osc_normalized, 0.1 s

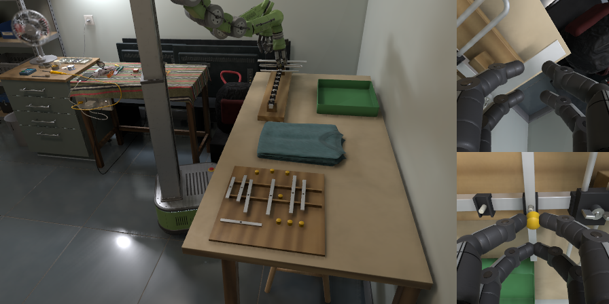R 601 124 137, 18 -7 -98, 34 94 0, 10, tips 18 -12 146, 18 14 146, -18 6 145, -18 -5 146. L 547 319 161, 0 0 -100, -54 84 0, 18, tips 19 17 147, 18 -17 147, -18 -17 147, -18 17 147. Base. Camera 61 -1795 827, 9 84 -54, 99 -13 -4

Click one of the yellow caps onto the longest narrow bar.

[-0.009, -0.001, -0.015, 0.000, 0.000, 0.000, 1.00, 0.000, 0.000, 0.000, 0.000, 0.000, 0.000, 0.000, 0.000, 0.000, 0.000, 0.000, 0.000, 0.000, 0.000, 0.000, 0.000, 0.000, 0.000, 0.73, 0.000, 0.000, 0.000, 0.000, 0.000, 0.000, 0.000, 0.000, 0.000, 0.000, 0.000, 0.000, 0.000, 0.000, 0.000]
